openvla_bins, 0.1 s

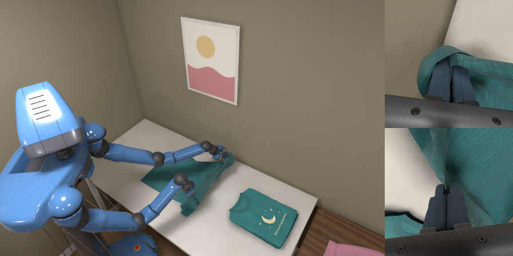R -2 402 1617, 28 54 80, -48 -64 60, 6. L 250 203 1834, 73 38 57, -34 92 -18, 7. Base. Camera 2286, -8 -77 -64

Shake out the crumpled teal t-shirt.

128 132 128 128 127 127 0 129 133 128 130 129 130 1 128 128 128
